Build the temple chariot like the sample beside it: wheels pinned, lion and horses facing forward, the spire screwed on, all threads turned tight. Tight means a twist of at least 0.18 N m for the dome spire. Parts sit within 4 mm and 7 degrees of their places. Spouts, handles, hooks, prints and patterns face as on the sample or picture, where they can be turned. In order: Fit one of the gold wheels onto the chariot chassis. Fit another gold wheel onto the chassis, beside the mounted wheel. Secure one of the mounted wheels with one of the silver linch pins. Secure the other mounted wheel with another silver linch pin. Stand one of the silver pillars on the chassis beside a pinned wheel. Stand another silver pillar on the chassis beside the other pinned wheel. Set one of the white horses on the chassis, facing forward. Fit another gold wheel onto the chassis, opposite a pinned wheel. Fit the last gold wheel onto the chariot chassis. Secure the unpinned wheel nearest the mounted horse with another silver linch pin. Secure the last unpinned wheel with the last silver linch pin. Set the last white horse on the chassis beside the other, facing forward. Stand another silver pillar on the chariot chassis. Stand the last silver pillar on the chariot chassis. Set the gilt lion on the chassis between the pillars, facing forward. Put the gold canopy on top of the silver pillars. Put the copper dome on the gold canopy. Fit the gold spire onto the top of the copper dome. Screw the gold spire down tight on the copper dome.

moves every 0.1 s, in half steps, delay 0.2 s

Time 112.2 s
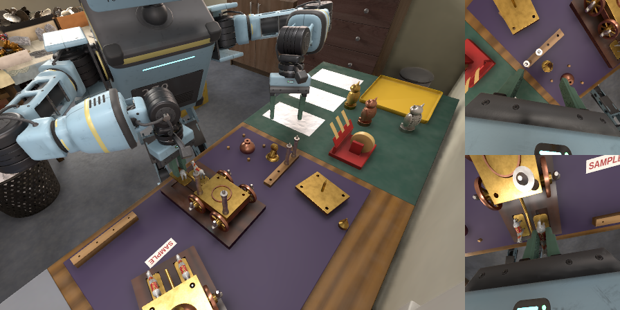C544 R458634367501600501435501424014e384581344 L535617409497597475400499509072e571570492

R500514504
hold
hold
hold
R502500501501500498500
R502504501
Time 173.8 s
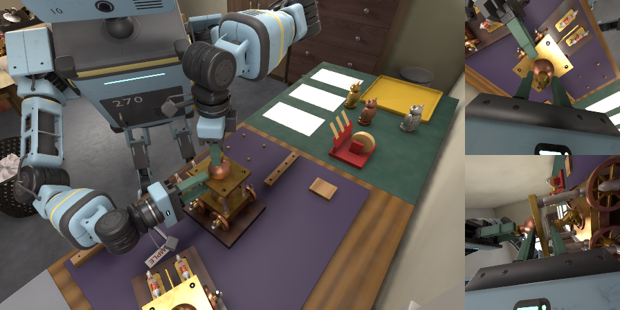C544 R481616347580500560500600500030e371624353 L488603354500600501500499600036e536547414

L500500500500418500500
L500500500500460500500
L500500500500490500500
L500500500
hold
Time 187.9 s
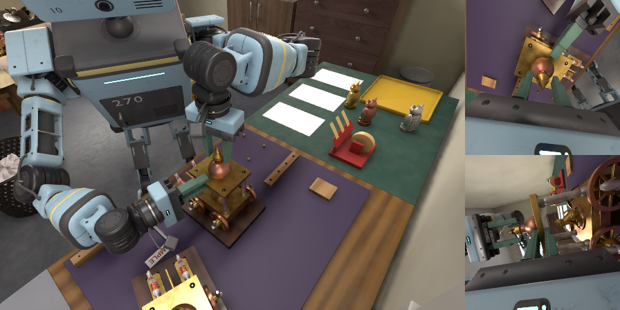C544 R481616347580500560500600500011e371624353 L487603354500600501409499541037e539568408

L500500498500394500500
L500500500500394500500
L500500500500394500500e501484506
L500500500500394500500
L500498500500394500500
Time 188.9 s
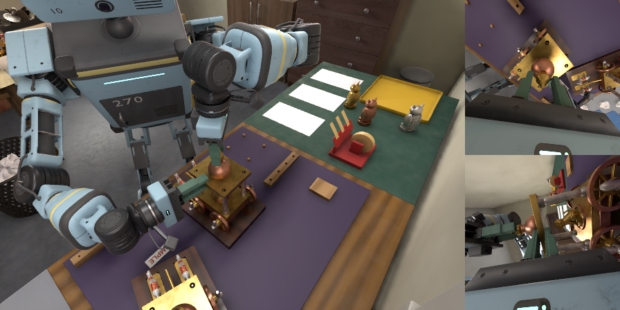C544 R481616347580500560500600500011e371624353 L487603354500600501497501400037e539561410

L500500500500396500500e499484506
L500500500500394500500
L502500500500394500500
L500500500500394500500
L500500500500396500500e495478505
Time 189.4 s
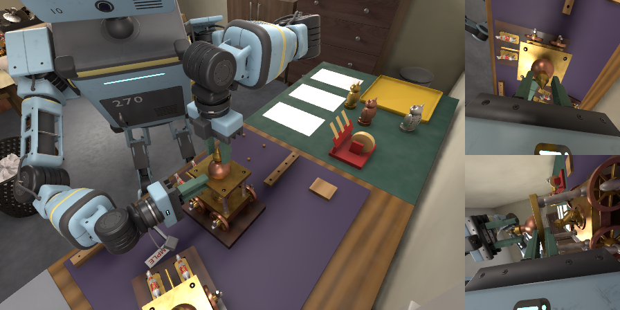C544 R481616347580500560500600500011e371624353 L488603354500600501582501443037e539557411

L500500500500394500500
L500498500500394500500
L500500500502394500500
L500500498502396500500
L500500498500396498500e493478505
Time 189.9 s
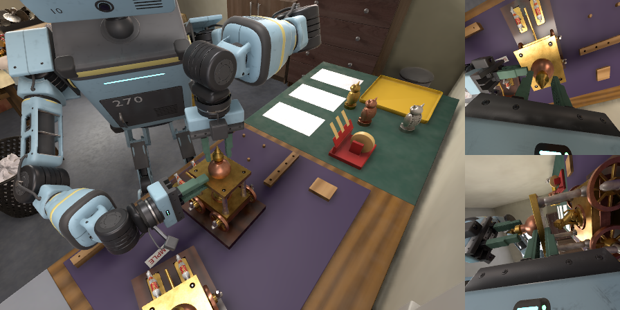C544 R481616347580500560500600500011e371624353 L488603354500600501593500536037e538553412

L500500500500396498500
L498500500500394500500
L500502500500394500500
L500500500500394500500e491476506
L500500500500394500500
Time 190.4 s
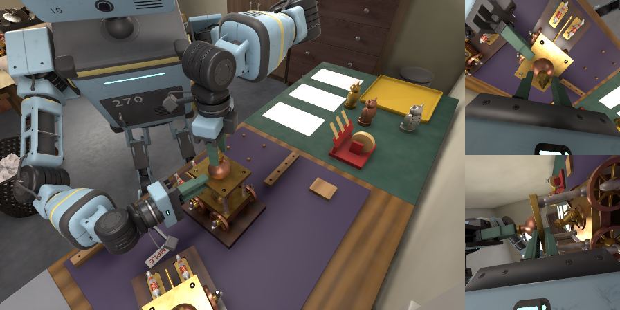C544 R481616347580500560500600500011e371624353 L488603354500600501521499598037e536549413

L500500500500394500500
L500500500502420500500
L500500498500460500500
hold
L500500500
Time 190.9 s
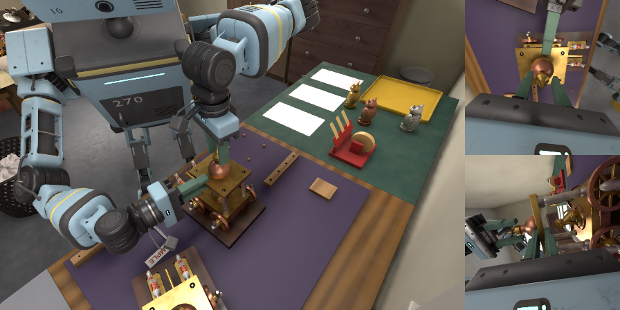C544 R481616347580500560500600500011e371624353 L488603354500600501440499580037e534544415

hold
L500500500500502500463
hold
hold
hold
hold
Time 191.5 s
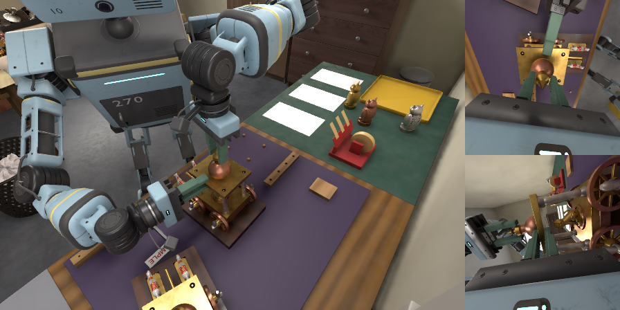C544 R481616347580500560500600500011e371624353 L487603354500600501439500580025e534543415

hold
L500500500502508500500
L500502502500524500500
L498502502500550500500
L500502502500580500500e505512497
L500502500500600500500
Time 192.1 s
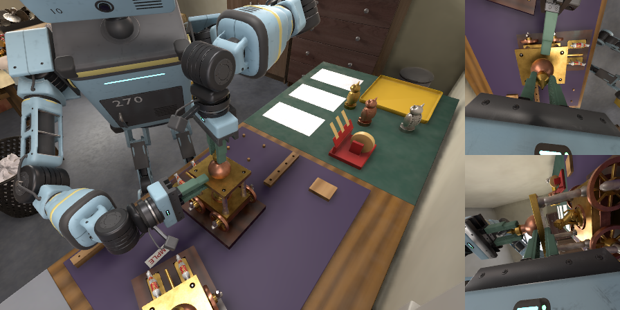C544 R481616347580500560500600500011e371624353 L487603354500600501450500587024e535544415

L500502500500606500500
L500502500500606500500
L500502500500606500500e505516495
L500502500500608500500
L500502500500606500500
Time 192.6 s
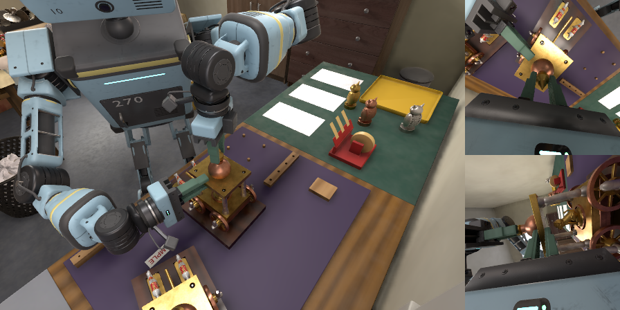C544 R481616347580500560500600500011e371624353 L487603354500600501539499592024e536549413

L500502500502606500500
L500502500502606500500
L500502500500606502500e503512496
L500502500500608502500
L498502500500608502500
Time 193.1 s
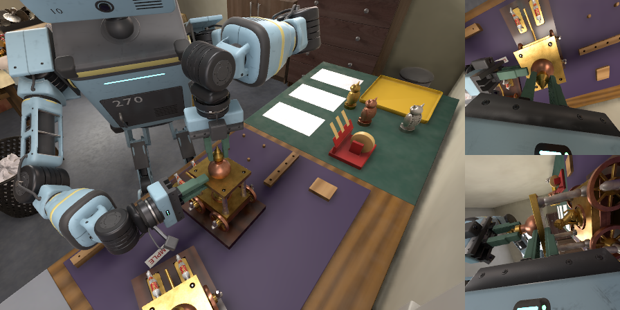C544 R481616347580500560500600500011e371624353 L487603354500600501599499517024e538554412

L498502500500606502500
L498502500500606502500
L498502500500608502500e501510496
L498502500500608502500
L498502500500606502500
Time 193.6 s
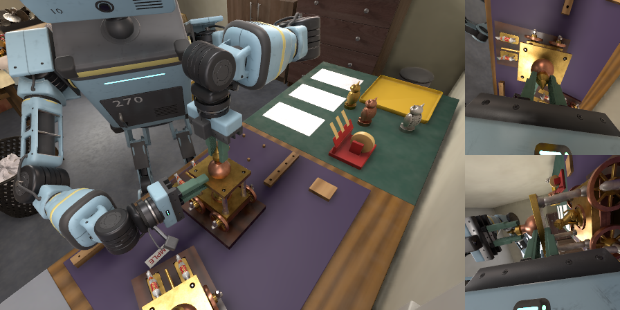C544 R480616347580500560500600500011e371624353 L488603354500600501568500427024e539558411

L498502500500606500500
L498502500500606500500
L498502502502606502500e499508496
L498502502502606502500
L498502502500608500500
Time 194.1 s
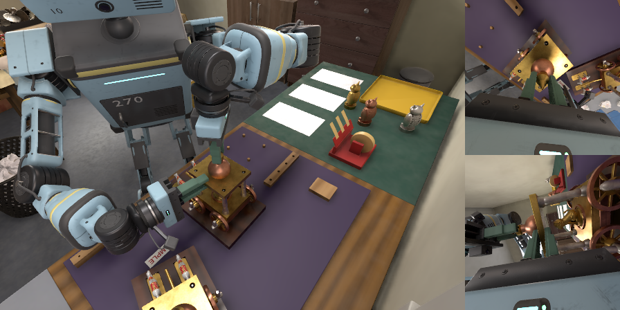C544 R480616347580500560500600500011e371624353 L488603354500600501476501403024e539562409

L498502502500608500500
L500502502502608500500
L500502502502606500500e500508498
L500502502502582500500
L500502502502540500500
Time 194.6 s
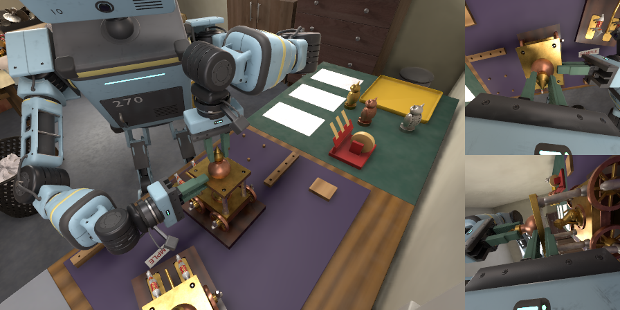C544 R480616347580500561500600500011e371624353 L487603354500600501405500468024e539565408

hold
hold
L500502502500534502500
L500502502500564502500
L500502502502548500500
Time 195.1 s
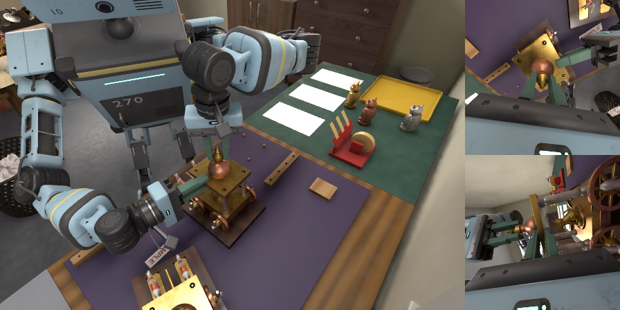C544 R481616347580500561500600500011e371624353 L487603354500600501400500498024e539566408

L500502500502518500500
hold
L500502500500502500500
L500502500500506500500
L500502500500532500500
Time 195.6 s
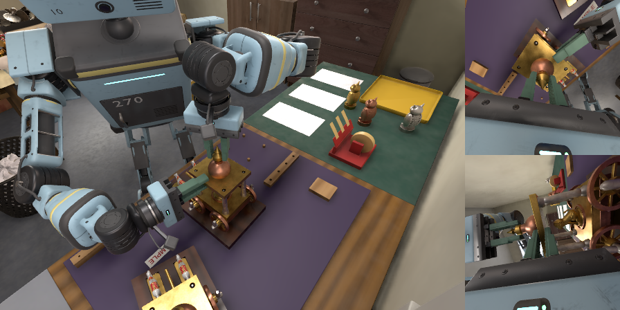C544 R480616347580500560500600500011e371625353 L487603354500600501403500526024e539567408

L500502500500556500500
L500502500500542500500e500500500
L500502500500516500500
hold
hold
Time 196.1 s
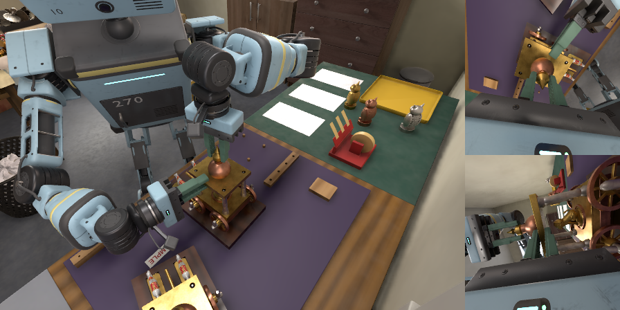C544 R480616347580500560500600500011e371625353 L487603354500600501414500552024e539568407

L500502500500516500500
L500502500500530500500
L500502500502524502500
hold
hold
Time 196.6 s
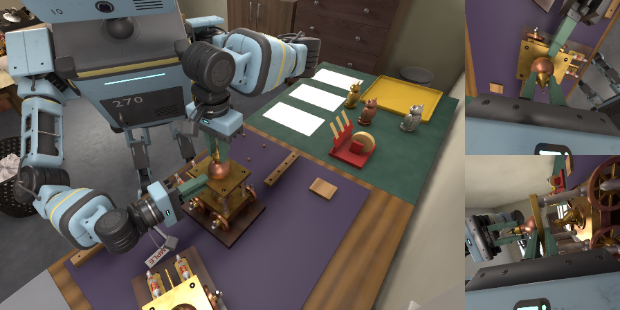C544 R480616347580500560500600500011e371625353 L487603354500600501423500563024e539568408

L500500500500500500513
hold
hold
hold
L500500500500496500500
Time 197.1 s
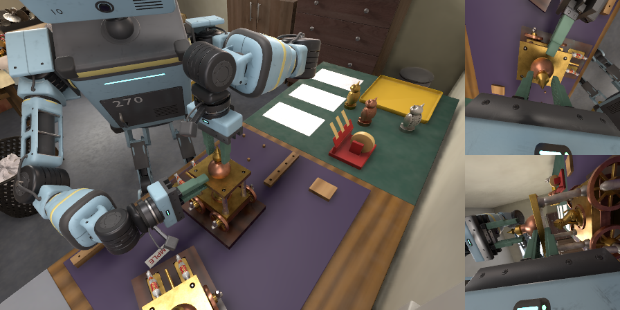C544 R480616347580500560500600500011e371624353 L487603354500600501424499565036e539568407

L500500500500482500500
L500500498500464500500
L500500498500438500500
L500500500500416498500e501488504
L500500500500406498500
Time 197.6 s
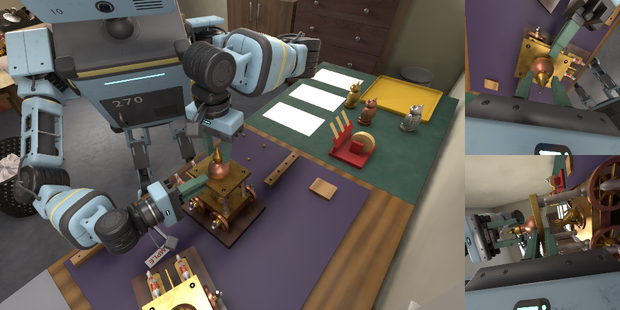C544 R480616347580500560500600500011e371624353 L487603354500600501413499548036e539568408

L500500500500402500500
L500502500500400500500e499486504
L500500498500400500500
L500500500500402500500
L502500500500402500500
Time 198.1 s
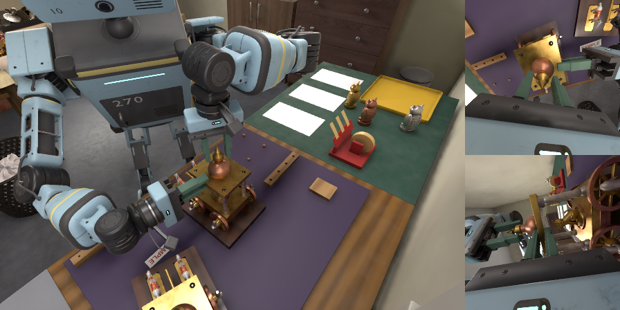C544 R481616347580500560500600500011e371624353 L487604354500600501407501462036e539565408

L502500500500402500500
L500500498500402500500e501484506
L500500500500402500500
L500500500500408500500
L500500500500442500500
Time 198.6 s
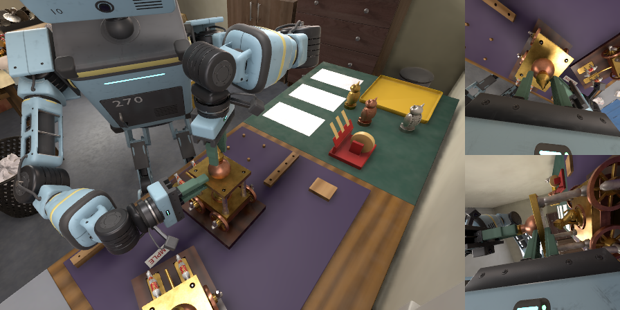C544 R481616347580500560500600500011e371624353 L487603354500600501474501404036e539562409

hold
L500500498500496500500
hold
hold
L500502500500502500463
